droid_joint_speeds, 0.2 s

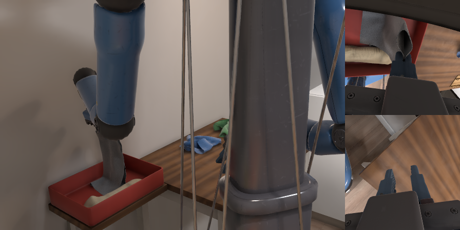R joints -11 -29 115 17 -54 -90, 353 -108 120, 47 34 -81, 87 0 50, 30. L joints 8 19 86 16 -97 27, 580 222 192, 16 -25 -96, 51 -81 29, 3. Torso joints 790. Base. Camera -727 344 702, 91 -25 -33, -28 -96 -5

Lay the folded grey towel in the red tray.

[0.00, 0.00, 0.00, 0.00, 0.00, 0.00, 0.68, -0.18, 0.11, -0.30, -0.17, 0.15, 0.11, 0.99, 0.000, 0.000, 0.000, 0.00]
